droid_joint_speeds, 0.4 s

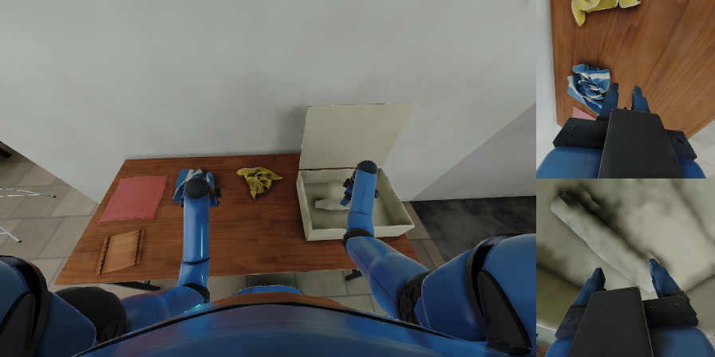R joints 24 26 71 1 -97 -75, 550 -420 91, 0 1 -100, 78 -62 0, 81. L joints -1 3 119 0 -101 -79, 509 208 192, 37 0 -93, -91 -17 -37, 27. Torso joints 756. Base. Camera 104 -3 874, 60 -2 -80, -4 -100 0

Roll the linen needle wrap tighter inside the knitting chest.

[-0.01, 0.04, -0.10, -0.01, 0.04, 0.68, 0.10, 0.00, 0.00, 0.00, 0.00, 0.00, 0.00, 0.72, 0.000, 0.000, 0.000, 0.000]
